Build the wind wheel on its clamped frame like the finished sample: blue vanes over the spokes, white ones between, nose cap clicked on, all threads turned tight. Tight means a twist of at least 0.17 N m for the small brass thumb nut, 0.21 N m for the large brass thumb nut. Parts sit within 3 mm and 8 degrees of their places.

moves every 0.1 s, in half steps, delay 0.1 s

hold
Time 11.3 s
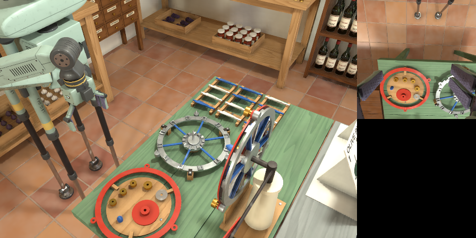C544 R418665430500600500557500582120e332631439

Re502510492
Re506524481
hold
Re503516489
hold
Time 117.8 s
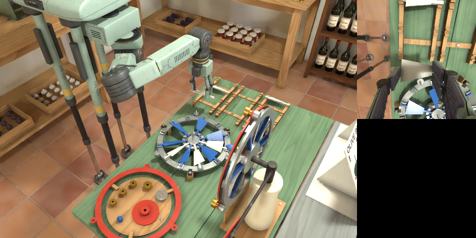C544 R513696495501600500585499447061e440643441

R426500390499486503500
R427502392499488503500e369524518
R429506393498488501500e376512530
R430516394498488501500e389520534
R432526398498488501500e397508541
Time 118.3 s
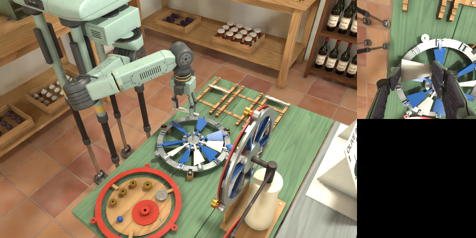C544 R496696471501600501590499456061e413649444

R444536416498490501500e422504537
R460536442498492501500
R479530468
R493518488
R499508498
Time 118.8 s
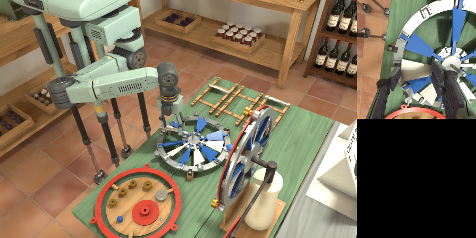C544 R485704455501600501593500462061e395654451

hold
hold
R500508500
R500518500500498500500
R498524501
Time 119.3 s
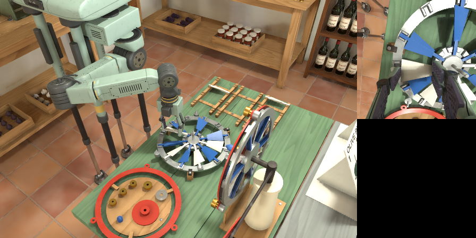C544 R485706455500600500593500463061e395654451

R500524500
R500520500
R501514502
R500508500
R500508500
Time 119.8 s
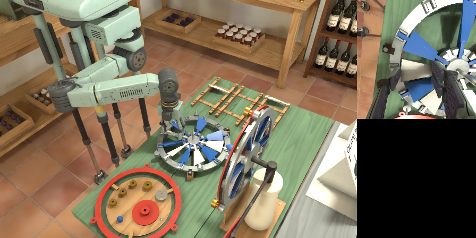C544 R485711455500600500593500463061e395657451

R500506500
R500504500500500500510
R500502500500500500508
hold
hold
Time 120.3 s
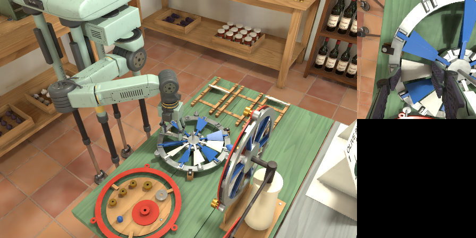C544 R485711455500600500593500463061e395657451

hold
hold
hold
hold
R500490500
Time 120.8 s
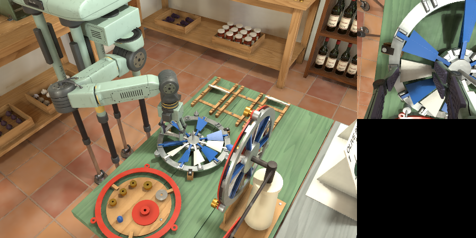C544 R485712455500600500593500463069e395657451

R502474504
R509450513500502500500
R520430528500504500500
R539430556500506500500
R557446581500508500500
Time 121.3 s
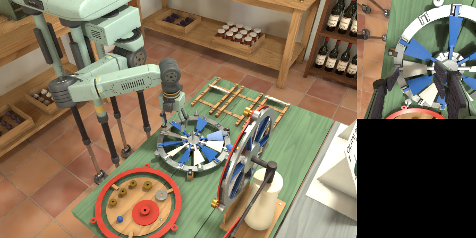C544 R488700459501600500592500462069e397652451

R571470603500510500500
R574490610500510500500
R578500613500510500500
R577500611502510499500
R578500613502512499500e646484490
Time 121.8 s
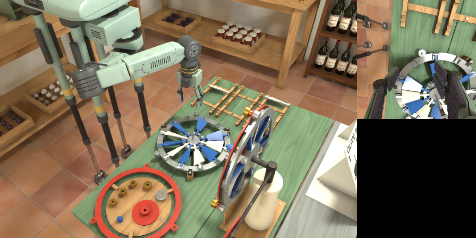C544 R506695485500600499589500454069e422638445

R576500613502512499500e652500496
R578502613502512499500e659514506
R578504613502512499500e654502525
R579518614502510499500e651508537
R574534605501510497500e641528543
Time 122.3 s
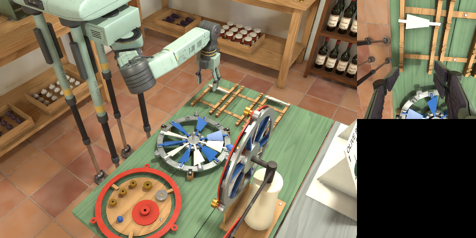C544 R528696517499600499583500444069e469636448

R563550593501508497500e620534543
R548556569502508499500
R530544543
R514528518
hold
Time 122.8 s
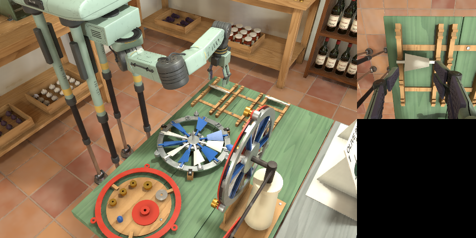C544 R538706533499600500580501440069e489641457

R502504499501500497500
hold
hold
R499512498
R499524498
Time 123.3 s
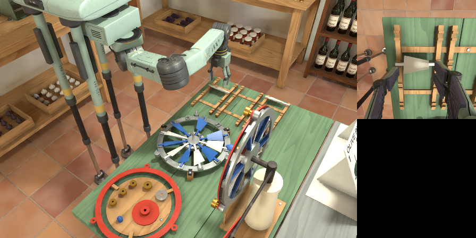C544 R539708532500600500580500440069e490642456

R500530500
R500530500
R500524500
R500518500
R500510500
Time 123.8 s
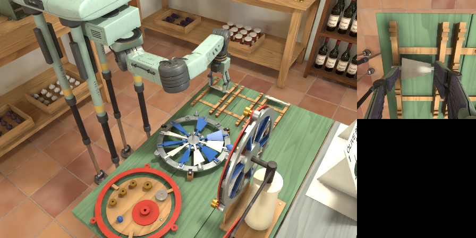C544 R539714532500600500580500440069e491645456

R500506500500502500485
hold
R500502500500500500500
hold
hold
